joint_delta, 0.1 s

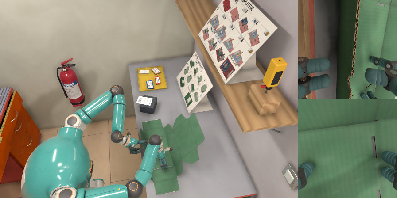R joints 113 26 -69 68 -107 90 -23, 610 35 21, 21 -3 -98, -3 -100 3, 91, tips 0 -54 145, 12 53 147, -12 54 147. L joints 125 63 -94 138 -125 84 112, 485 117 62, 62 4 -78, 78 5 62, 40, tips 0 29 130, 12 -28 131, -12 -28 131. Torso joints 359. Base. Camera 489 -701 1404, 5 68 -73, 99 -13 -5

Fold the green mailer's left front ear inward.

R487502497504496485500485t500500500i500500500m500491502 L500501500497501498497501t500499499i500500500m500500500 B500500500
